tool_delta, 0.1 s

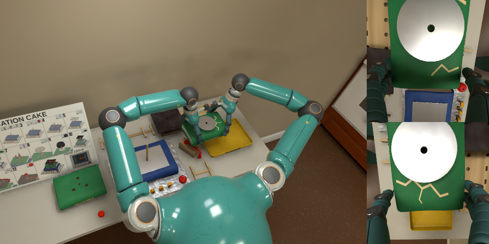R 264 953 830, -21 97 -10, -43 0 90, 122, tips 0 -71 147, 12 68 148, -12 68 147. L 147 955 774, 20 98 9, 43 0 -90, 122, tips 0 71 147, 12 -68 148, -12 -68 148. Base. Camera 1133, 8 76 65, 99 -11 0

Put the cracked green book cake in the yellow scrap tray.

R453502509500500500485t500512504i500490502m500491502 L538500527501501499485t500487504i500513503m500508503 B500500500
